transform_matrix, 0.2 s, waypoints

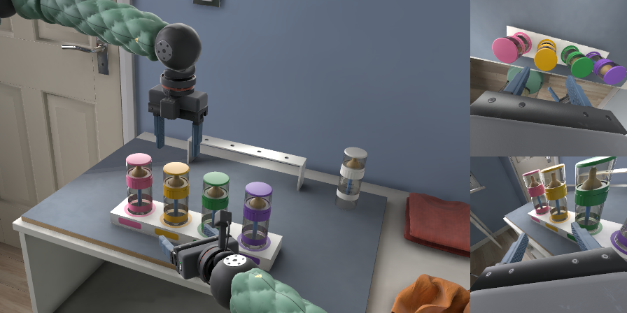R 559 -45 99, 27 94 -22, 96 -27 0, 86. L 622 62 241, 0 0 -100, 41 -91 0, 72. Base. Camera 63 -633 675, 65 61 -45, 71 -70 6
right matrix: 0.064 0.962 0.267 0.559 0.211 -0.274 0.938 -0.045 0.975 -0.004 -0.220 0.099; gripper: 0.086
left matrix: 0.912 0.409 0.004 0.622 0.409 -0.912 -0.002 0.062 0.002 0.004 -1.000 0.241; gripper: 0.072
base: 0.000 0.000 0.000

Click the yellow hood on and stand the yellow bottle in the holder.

right matrix: 0.063 0.962 0.265 0.557 0.211 -0.273 0.939 -0.055 0.975 -0.003 -0.220 0.103
left matrix: 0.913 0.409 0.002 0.617 0.409 -0.913 -0.002 0.041 0.001 0.002 -1.000 0.274
